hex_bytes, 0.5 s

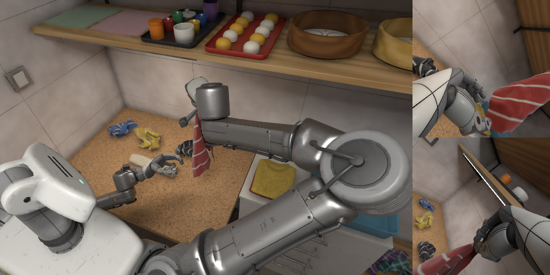R -46 489 659, 8 89 46, -42 -38 82, 0, tips 18 46 133, 25 60 135, 6 57 134, -11 46 60. L -166 807 672, 94 -8 -33, -34 -1 -94, 40, tips 14 -23 134, 26 -79 135, 7 -79 135, -11 -44 71. Base. Camera 1806, -4 69 72, 100 5 0

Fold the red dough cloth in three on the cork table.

81280D7F37FD7A261DFFF80080080080080080080080080080080080080882485A75E83C8009D3800800800800800800800800800800800800800800800
